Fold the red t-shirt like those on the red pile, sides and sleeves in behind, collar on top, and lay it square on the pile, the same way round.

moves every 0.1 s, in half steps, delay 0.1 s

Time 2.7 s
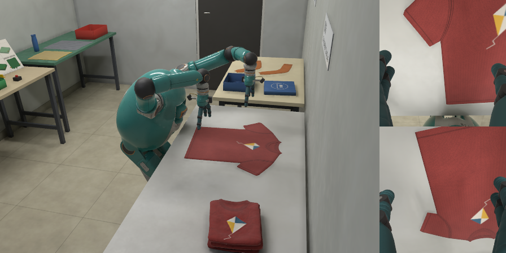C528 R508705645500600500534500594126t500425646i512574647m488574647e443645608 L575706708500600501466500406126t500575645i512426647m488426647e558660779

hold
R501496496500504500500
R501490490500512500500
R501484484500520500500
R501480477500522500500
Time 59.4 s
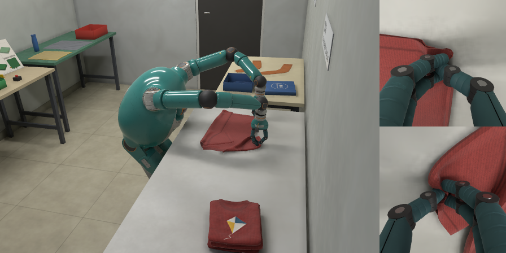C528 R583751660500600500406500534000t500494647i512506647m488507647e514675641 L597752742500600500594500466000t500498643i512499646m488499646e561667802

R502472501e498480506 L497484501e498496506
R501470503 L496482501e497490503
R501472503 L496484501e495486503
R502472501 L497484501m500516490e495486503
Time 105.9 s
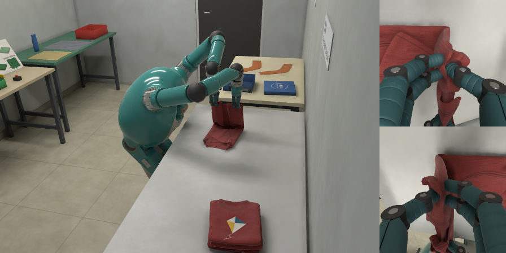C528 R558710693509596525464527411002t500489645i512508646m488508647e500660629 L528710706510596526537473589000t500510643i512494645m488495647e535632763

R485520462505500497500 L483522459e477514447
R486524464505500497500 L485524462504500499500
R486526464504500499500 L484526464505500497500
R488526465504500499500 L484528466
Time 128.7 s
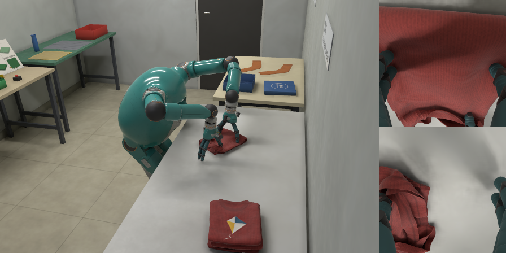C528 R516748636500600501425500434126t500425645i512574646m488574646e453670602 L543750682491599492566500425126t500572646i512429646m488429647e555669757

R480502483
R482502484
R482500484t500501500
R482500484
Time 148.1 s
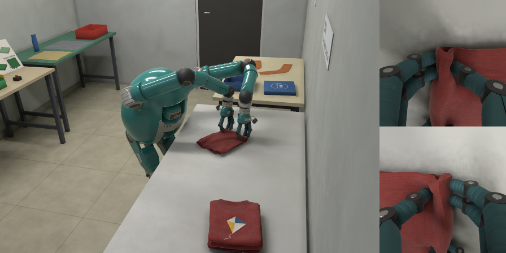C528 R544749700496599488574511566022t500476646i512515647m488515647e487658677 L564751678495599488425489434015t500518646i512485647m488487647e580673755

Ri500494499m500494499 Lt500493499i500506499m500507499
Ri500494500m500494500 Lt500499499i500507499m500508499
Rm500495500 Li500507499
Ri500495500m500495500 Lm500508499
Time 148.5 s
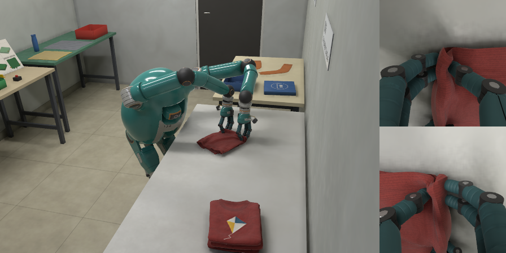C528 R544749700496599488574511566016t500476646i512509646m488509647e487658677 L564751678495599488425489434008t500515646i512489647m488491648e580673755

Ri500494500m500494500 Li500506499m500507499
Rm500494499 Li500506499
Rt500504499i500498499m500497499 Li500506500
Rt500515495i500491495m500490495 Li500506500
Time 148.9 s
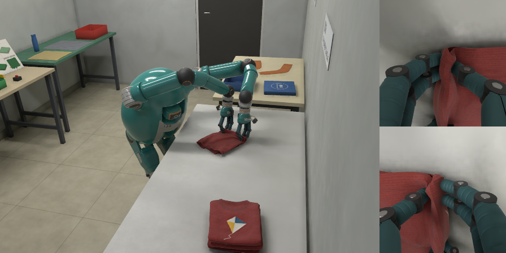C528 R544749700496599488574511566012t500475646i512504647m488504648e487658677 L564751678495599488425489434006t500518646i512494647m488496648e580673755

Rt500525490i500484491m500483491 Lt500491497i500506497m500508497
Rt500528487i500481489m500480488 Lt500480492i500513492m500516492
Lt500472486i500520488m500522488
Rm500482490 Lt500471485m500523487
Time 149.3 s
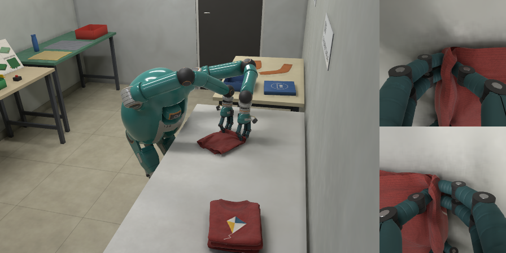C528 R544749700496599488574511566003t500481644i512501645m488501646e487658677 L564751678495599488425489434002t500516646i512496647m488497647e580673755

Rt500524489i500483490 Li500520489
hold
hold
hold
hold
L500504500
hold
hold
R499506502
hold
L503504499
hold
hold
L500504500
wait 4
R496494499 L499494497
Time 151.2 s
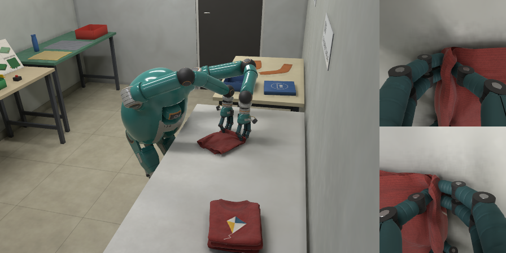C528 R544749700496599488574511566003t500481644i512501645m488501646e487658677 L564751678495599488425489434002t500516646i512496647m488497647e580673755

R495484496 L497482497499500497500
R493476496501500498500 L494474494
R493470496 L492470493
R494466494499500497500 L492466493
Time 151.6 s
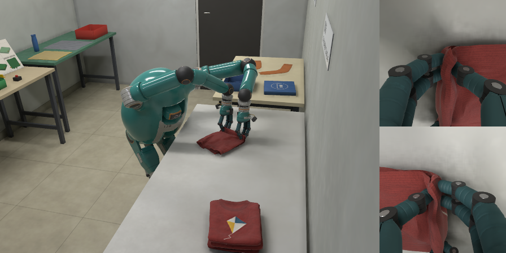C528 R543746699497599488574510566003t500481644i512501645m488501646e486655676 L563747677496599488425489434002t500516646i512496647m488497647e580672755

R494468494 L494468494501500498500
R492466491 L494466494499500497500
R490466491498500499500 L492466493499500497500
R490464491499500497500 L490464491
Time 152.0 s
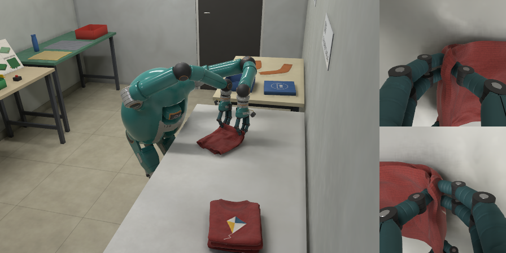C528 R541738697498599488575510566003t500481644i512501645m488501646e483650675 L561740676498599487425490435002t500516646i512496647m488497647e579669754

R490464493 L488462490501500498500e492478487
R489462488501500498500 L487462489499498497500
R487462488499500496500 L487462489499498496500
R485460487499498496500 L487460489
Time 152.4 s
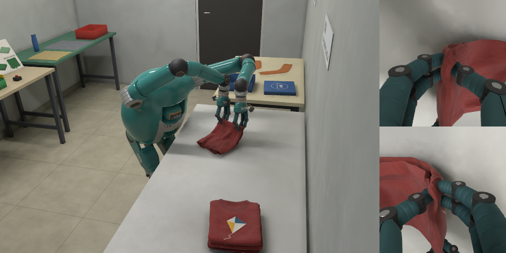C528 R539730695500599487575509566003t500481644i512501645m488501646e479644673 L559732673500599487425491434002t500516646i512496647m488497647e578665753

R485458487499498497500 L485460487501498496500
R485460487499498497500 L485458487499498496500
R487458488499498496500 L488458490499498496500
R490456491499498496500 L492456493499498496500
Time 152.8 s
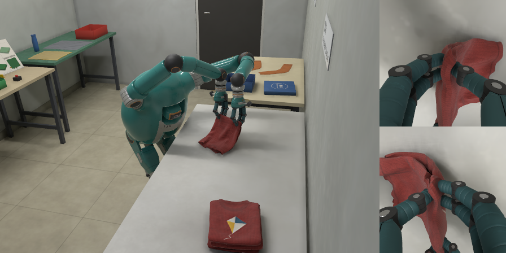C528 R536721692503599487574507567003t500481644i512501645m488501646e473637670 L556723671503599487426493433002t500516646i512496647m488497647e576661750

R492456493499498496500 L493456496499498496500
R495454496499498496500 L494454498499498496500
R499456497499498496500 L498456499499498496500e488474498
R501474498 L500472500501498498500
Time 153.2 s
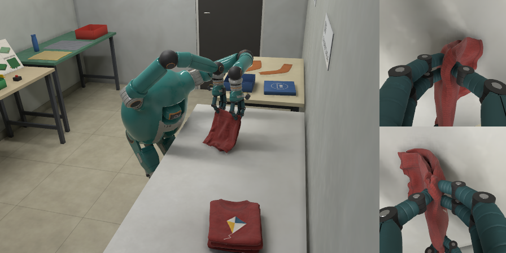C528 R534711691507599486573504568003t500481644i512501645m488501646e468631668 L555713670507599486427496432002t500516646i512496647m488497647e574658748

R500492500
R500498500
hold
R500500500
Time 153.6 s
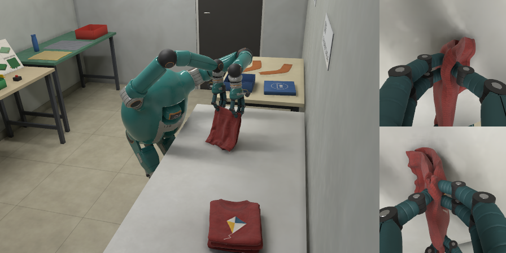C528 R534709691507599486573504568003t500481644i512501645m488501646e466630668 L555711670507599487427496431002t500516646i512496647m488497647e573655748

hold
hold
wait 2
R500478500501496498500 L501478503499498497500
R502454501499494496500 L505454504499496496500
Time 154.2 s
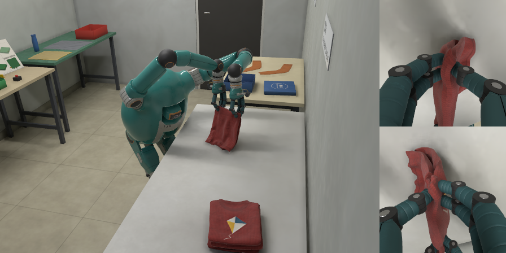C528 R534709691507599486573504569003t500481644i512501645m488501646e466630668 L555710670507599487427496431002t500516646i512496647m488497647e573655748

R502444501498494493500e482488490 L505444504500494494500
R503446499500494494500e486494483 L506446506500492494500
R504448499500492494500e488496486 L509448505500492494500
R506450500499492496500e490494493 L511450505499492496500
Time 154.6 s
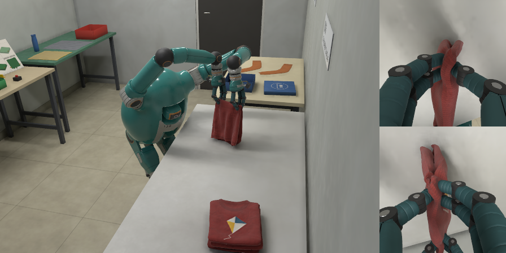C528 R535697691513598487569501572003t500481644i512501645m488501646e463628666 L556698671513598486431499428002t500516646i512496647m488497647e571651749

R506456502499492496500e493496496 L510456507497492495500
R508460502497492495500e495496496 L512458510497490495500t500473486
R510466503497490495500e499498502 L515466513499490496500
R512472508497490497500e503502505 L519470514497490497500
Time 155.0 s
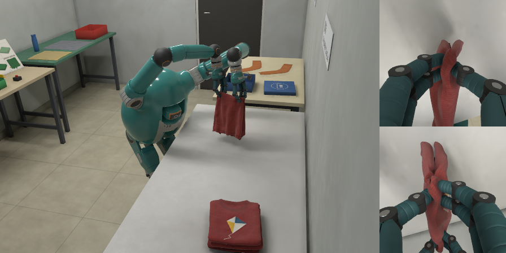C528 R536688691517598486565500576003t500481644i512501645m488501646e461627664 L559689673517598486436500424002t500516646i512496647m488497647e570647750

R517474512497490497500e511510504 L523476520497490497500
R522474517499488497500e520516502 L528474525499490497500
R524476522499488497500e525520506 L532476531499488497500
R526480525499488497500e528522511 L535480534499486497500
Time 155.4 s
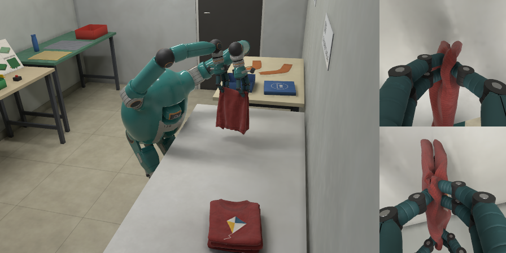C528 R540682694520597486558500582002t500482644i512501645m488501646e463629665 L564683677520597486442500419002t500516646i512496647m488497647e570646755

R530480526497486495500e529522513 L537480537499486496500
R531482527497486495500e530522518 L538482539499486496500
R531484527499486497500 L538484539499486497500
R531486527499486497500 L538486539499486497500
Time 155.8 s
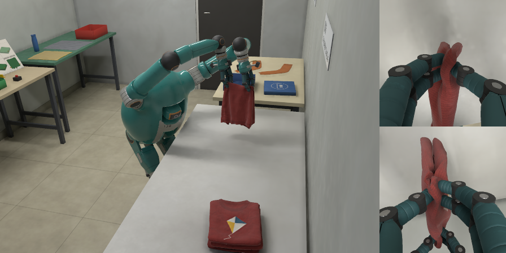C528 R546678700524596487550500587002t500482644i512501645m488501646e470633668 L573679686524596487450501413002t500516646i512496647m488497647e570646762

R530486524499486496500 L537484537499486497500
R529488522499486496500 L535486536499486497500
R528488519499486497500 L532488533499486497500
R524490518499486497500 L528490530499486496500
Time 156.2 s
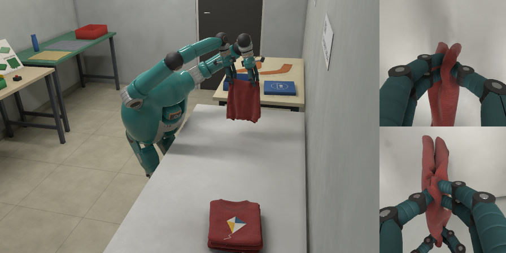C528 R553675705527596489540499592002t500482644i512501645m488501646e474636675 L580676694526596489460500409002t500516645i512496647m488497647e571648768

R524490518499486496500 L529490528499486496500
R522492515499486496500 L527492527499486497500
R523492514499486497500t500523489 L527492527499486497500
R523492514499486497500 L527492527499486497500
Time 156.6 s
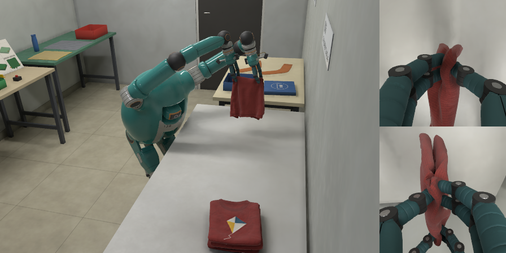C528 R558673708530595491530499595002t500482644i512501645m488501646e477638681 L586674700530595491469500405002t500516645i512496647m488497647e571649773

R521494513501488498500 L526494525501486498500
R521494513501488498500 L524494524501488498500
R520496510499488496500 L523496522501488498500
R520496510499488496500 L522496524499488496500e495496515
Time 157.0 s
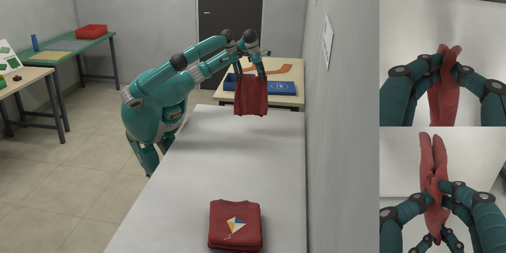C528 R563671711532595494521499598002t500482644i512501645m488501646e479641687 L592673705532595494479501402002t500516645i512496647m488497647e572650776

R518496508501488498500 L519498521499488496500e496498513
R517498507501488498500 L515496519501488498500
R511498505 L511498512
hold
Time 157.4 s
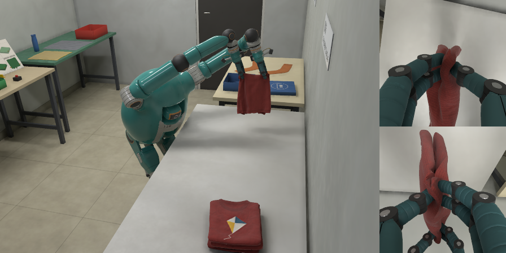C528 R567671713534594497513499599002t500482644i512501645m488501646e481644692 L596672710534594497488501401002t500516645i512496647m488497648e571650778

R500500500
hold
hold
hold
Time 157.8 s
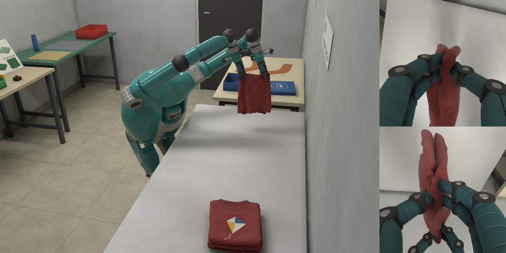C528 R567671713535594497513499599002t500482644i512501645m488501646e482645692 L596672710534594497487501401002t500515645i512496647m488497648e571650778

hold
hold
hold
hold
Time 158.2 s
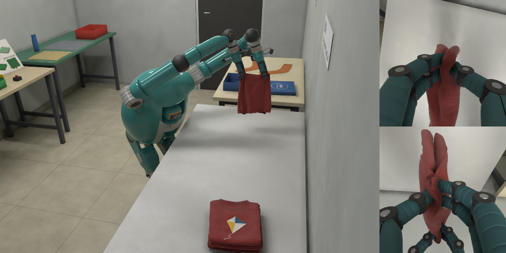C528 R567671713535594497513499599002t500482644i512501645m488501646e482645692 L596672710534594497487501401002t500515645i512496647m488497648e571650778

hold
hold
hold
hold
